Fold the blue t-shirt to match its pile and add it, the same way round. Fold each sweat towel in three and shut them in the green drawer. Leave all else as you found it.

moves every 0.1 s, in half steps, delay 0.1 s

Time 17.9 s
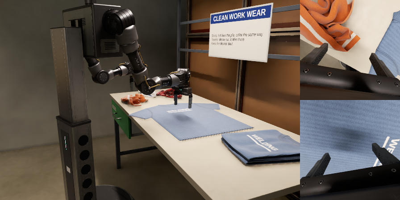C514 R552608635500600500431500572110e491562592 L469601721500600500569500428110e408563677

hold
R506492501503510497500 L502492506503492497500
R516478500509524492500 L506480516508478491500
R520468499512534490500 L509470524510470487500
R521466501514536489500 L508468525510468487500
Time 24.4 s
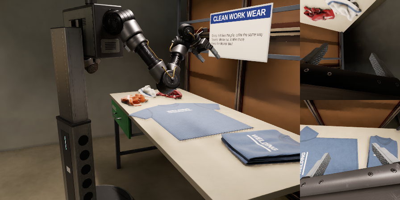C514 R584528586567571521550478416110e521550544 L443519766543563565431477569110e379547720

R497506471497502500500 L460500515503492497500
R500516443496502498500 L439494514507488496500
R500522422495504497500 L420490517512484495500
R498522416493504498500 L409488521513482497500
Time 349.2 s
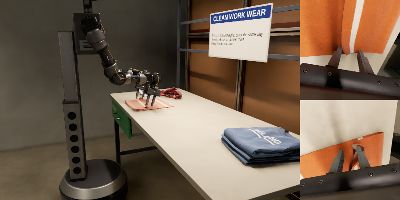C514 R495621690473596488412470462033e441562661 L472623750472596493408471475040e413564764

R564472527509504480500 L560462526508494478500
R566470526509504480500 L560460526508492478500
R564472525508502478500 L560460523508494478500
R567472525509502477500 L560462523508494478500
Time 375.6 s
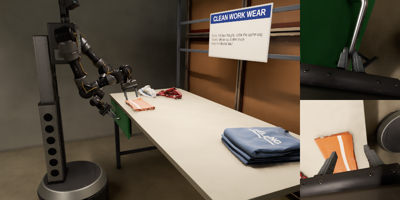C514 R463605681518598508409520464069e386582653 L417661748567570526435572474012e396563782

hold
hold
hold
L481498493
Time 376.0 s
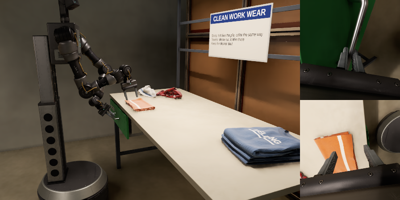C514 R463604681518598508409520464069e386582653 L415661748567570526435572474012e396564781

L469498487
L456498482
L449498480
L444498476
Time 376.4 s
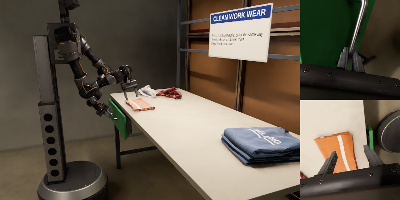C514 R463605681518598508409520464069e386582653 L410661746567570526435572474012e395565780

L438498476
L433498472
L430498472498502504500
L429500471498502507500
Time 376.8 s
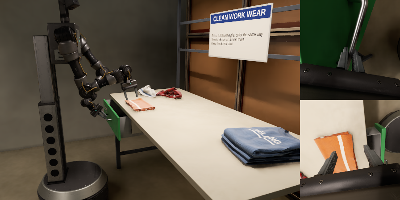C514 R463605681518598508409520464069e386582653 L400661742567569526435572474012e391568775

L430500472495500509500
L429500471495500512500
R499500498 L429500471495500512500
L429500471495500512500
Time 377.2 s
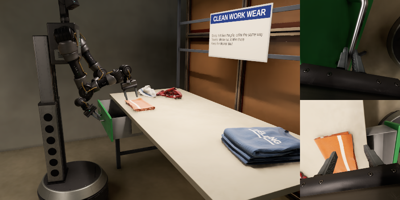C514 R463604681519598508409520464069e386582653 L385661736563574525431567473012e387572773

L429500471495500512500
L432500471495500512500
L436500473495500512500
L440500474495502512500
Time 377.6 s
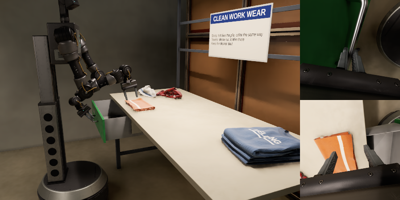C514 R463604681519598508409520464069e386582653 L372661731557579523427561471012e381575771

L447502477495502509500
L454502479496500508500
L462502482496500508500
L477502488
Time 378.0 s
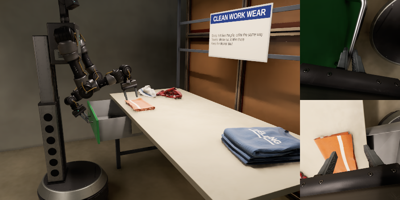C514 R463604681519598508409520464069e386582653 L363661728553582521424557470012e376577769

L489500493
hold
hold
L500500500500500500500
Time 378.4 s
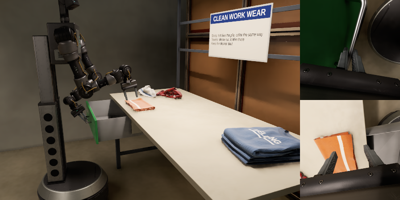C514 R463605681519598508409520464069e386582653 L361661727552583520423555470012e375578768

hold
hold
hold
L500500500500500500518
hold
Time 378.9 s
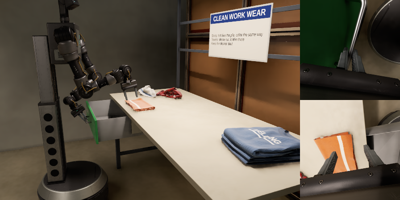C514 R463604680519598508409520464069e386582653 L361661727552583520423555470012e375578769

hold
hold
hold
hold
L495492497
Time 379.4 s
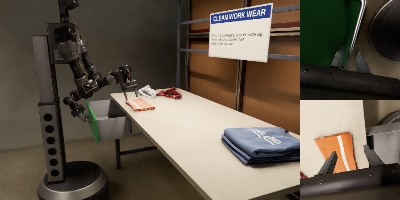C514 R463604680519598508409520464069e386582653 L361661727552583520423555470030e375578769

L480472491500500503500
L473450489498500507500e493502519
L482436500496500511500e494498549
L495432512494500515500e493494570
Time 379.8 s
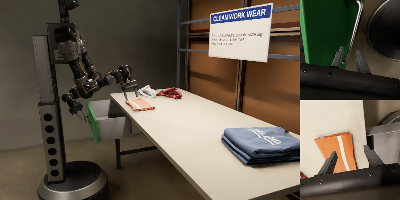C514 R463604680519598508409520464069e386582653 L357654725549585519421552469030e375578770

L501432520493500516500e484492581
L507434518493500516520e477490582
L516434516493500516500
L523434512494500518540
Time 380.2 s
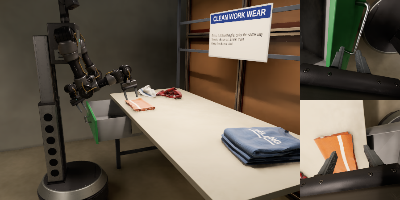C514 R463604681519598508409520464069e386582653 L357640728538591515415541467034e372577786

L529434510494500518531
L526444510494500515500
L515468508
L505490503498500501500
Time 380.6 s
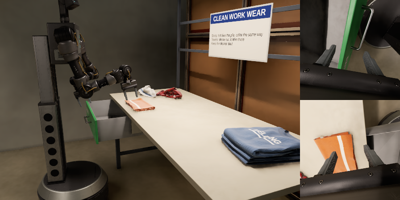C514 R463604681519598508409520464069e386582653 L362628731526596511411528465072e361575801

hold
hold
L502500499
L507498496
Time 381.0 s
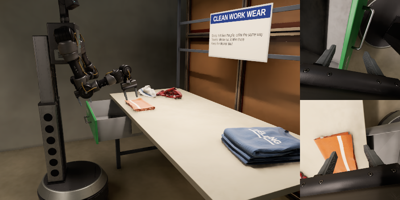C514 R463605680519598508409520464069e386582653 L363627731527596510411529465072e361574802

L521496491499500498500
L541494484
L562490477497498497500e511504485
L579484473498498494500e515504480
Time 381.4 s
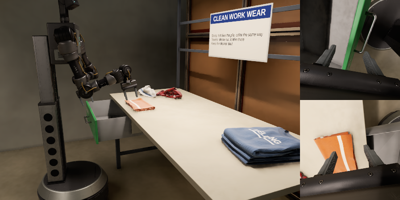C514 R463604681519598508409520464069e386582653 L367627729527596510411529465072e361575801

L599478472498498494500e515504477
L612472475496498495500e511506475
L624466480495496494500e511506475
L633458491494496492500e514506473
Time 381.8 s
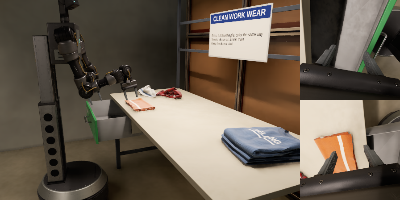C514 R463604680519598508409520464069e386582653 L390621723530595508413531462072e363576796

L638454503492496494500e514506473
L643450516494496492500e517506470
L649454530498496491500e523504462
L652462540506498495500
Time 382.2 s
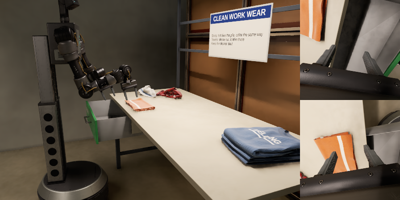C514 R463604680519598508409520464069e386582653 L418612725534594505415532458072e365578789

L644472545511498501500
L629480546511500507500
L604490544507500512500
L577496540503502516500
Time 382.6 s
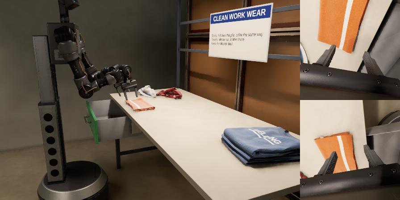C514 R463604680519598508409520464069e386582653 L447607734530595510414532460072e373578777

L558500535500504518500
L542506525497504518500
L530510517494504515500
L517510512495506512500
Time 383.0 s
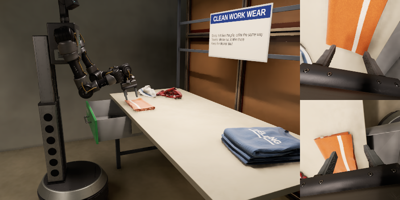C514 R463604681519598508409520464069e386582653 L458608740517598508410519462072e380576766

L509508508495506509500
L505506503495502507500
hold
hold
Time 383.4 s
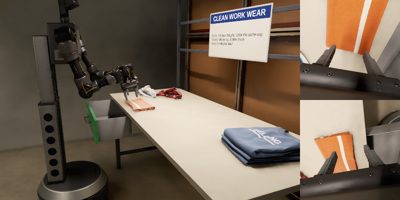C514 R463604681519598508409520464069e386582653 L460610742511599504408512464072e382575761

hold
R520512509498500504504 L501508502500500503503
R541526518495500509500 L505516503499500506500
R552532522493500511500 L509520505499502506500
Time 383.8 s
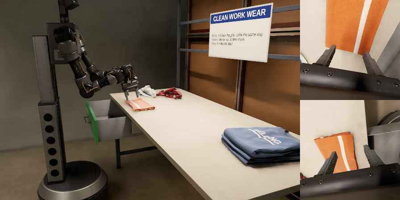C514 R466606682517598507409518464070e388581653 L460611742510599504408511463075e383575761

R552532522496500511500 L511520504499502506500
R551530520498500510500 L508518504497500505500
R548530520496502511500 L507518502497500505500
R548530520495502509500 L505518503499500506500
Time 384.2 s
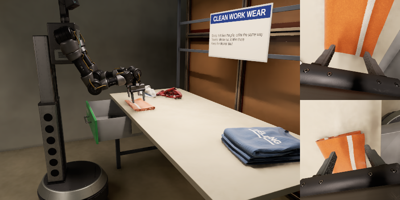C514 R476613686508600503407509464073e401576655 L462615743506600502407506464075e384574758

R548532520495500509500 L507522502499500506500
R530540511496500508500 L504534502497500505500
R511546504498500507500 L501546502497500505500
R499532498 L498532501498500504500
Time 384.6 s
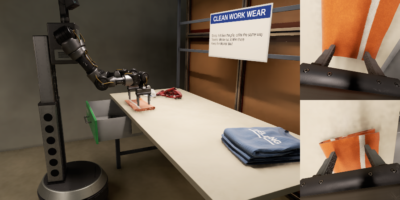C514 R484621689501600500407501464073e413569657 L463621743501600501407501464075e386572756

L499510498
L499500498500500500497
L500500500500500500496
L500500500500500500509
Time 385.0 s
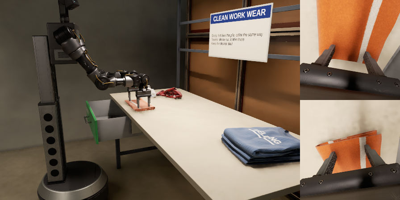C514 R484624689500600500407500464073e414569657 L463624743500600500407500464073e387572755

hold
hold
hold
hold
hold
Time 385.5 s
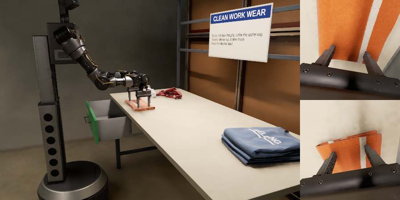C514 R484624689500600500407500464073e414569657 L463624743500600500407500464074e387572755

R500504500 L500502500
R500506500 L500506500
R500508500 L500508500
R500510500 L500508500
R500510500 L500510500
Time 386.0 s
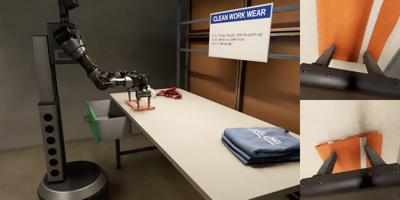C514 R484625689500600500407500464073e414569656 L463625743500600500407500464074e387572755

R500510500 L500510500
R500510500 L500508500
R500510500 L500508500
hold
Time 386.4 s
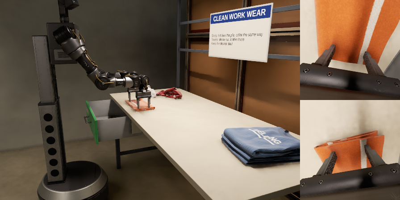C514 R484626689501600500407500464073e414569656 L463626743500600500407500464074e387572754

L500508500
R500510500501500502493 L500508500500500500492
L500510500
hold
hold
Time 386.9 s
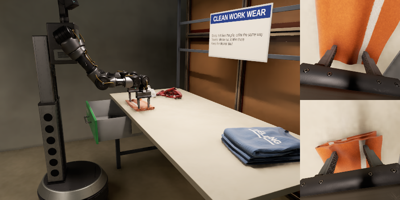C514 R484626689500600500407500464067e415569656 L463626743501600500407501464066e387572754

R500510500498500501494 L500508503501500502495
hold
L501510502
hold
R500510500500500500493 L498510501498500501493
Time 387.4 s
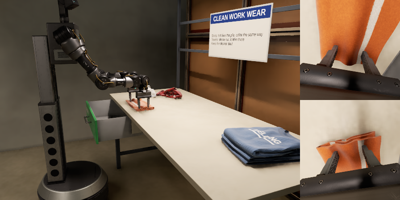C514 R484626689500600499407500464061e415569656 L463626743500600501407501464062e387572755

R500512500
hold
hold
R500510500501500502494 L501510502501498502494
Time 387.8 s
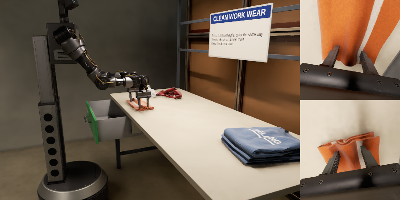C514 R484626689501600499407500464055e415569656 L463626743500600500407500464055e387572754

hold
hold
L498510501
R499512498498500501494 L498510501500500500493
hold
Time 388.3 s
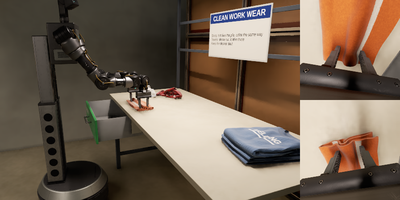C514 R484626689500600500407500464049e415569656 L463626743500600501407500464049e387572754

hold
hold
R500510500501500502493 L500510503498500501494
hold
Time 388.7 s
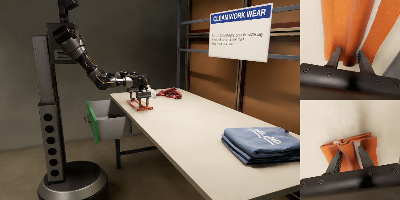C514 R484626689501600499407500464043e415569656 L463626743501600501407501464043e387572754

R499512498
L501510502501500502500
R499512498498500501493 L501510502501500502493
hold
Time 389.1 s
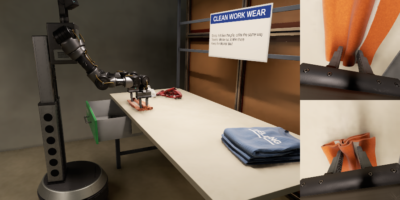C514 R484626689500600500407500464037e415569656 L463626743501600500407501464038e387572754

R500512500 L498512501
L498510501
R499512498500500500493 L498510501501500502493
hold
R499512498
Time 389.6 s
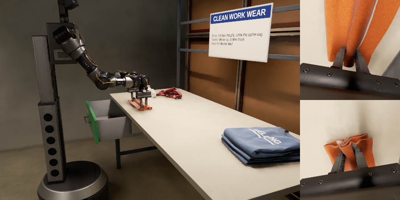C514 R484626689501600500407501464025e415569656 L463626743500600501407501464026e387572754

R499512498500500503500
R499512498500500503493 L500510503498500501492
hold
R499512498498500501490 L500512503500500500490
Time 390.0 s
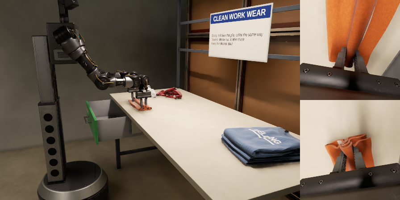C514 R484626689501600500407501464020e415569656 L463626743500600500407501464020e387572754

R500510500498500501490 L500512503501500502490
R500512500
L498512501
R499512498501500502492 L498510501501498502492
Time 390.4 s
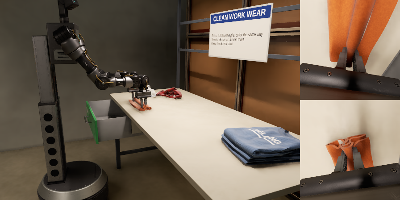C514 R484626689501600499407501464016e415569656 L463626743501600500407501464016e387572754

hold
R499510498500500503493 L500512503500500500493
R499512498500500503493 L500512503500500500493
R499512498498500501493 L500510503501500502493
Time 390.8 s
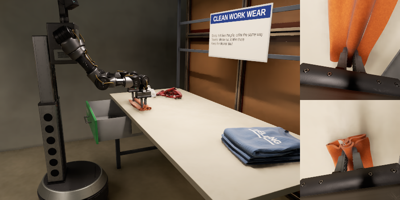C514 R484626689501600500407501464014e414569656 L463626743501600500407501464013e387572754

hold
hold
hold
R497488500502498499500 L498488504500498497500
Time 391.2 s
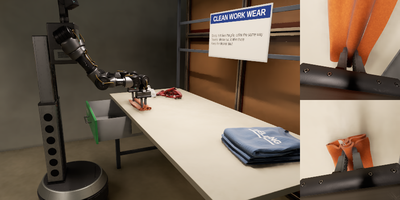C514 R484626689501600500407501464014e414569656 L463625743500600501407500464013e387572754

R493462501503498495500 L495464504502498493500
R491446502505498493500 L493448504504498489500
R486442501504500492500 L488444502504500489500
R468454503504500492500 L470454504502500490500
